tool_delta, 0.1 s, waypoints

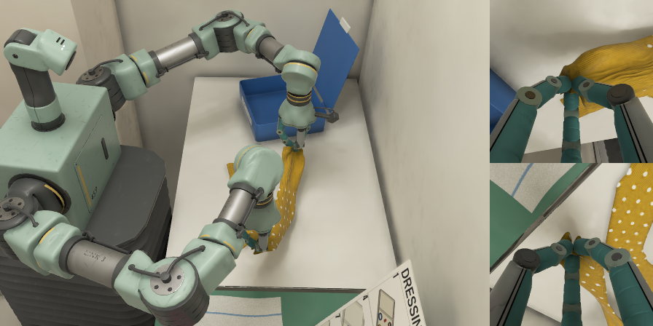R 24 921 679, 1 100 0, -27 0 96, 2, tips 0 -7 148, 8 6 148, -9 6 148. L 128 922 998, 1 100 0, 19 0 -98, 1, tips 0 9 147, 6 -4 148, -8 -5 147. Base. Camera 1049, 0 70 71, 100 0 0

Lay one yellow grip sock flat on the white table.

R507499494500501500534t500528481i467479470m533480471 L490501495500499500533t500474482i467519469m532518472 B500500500
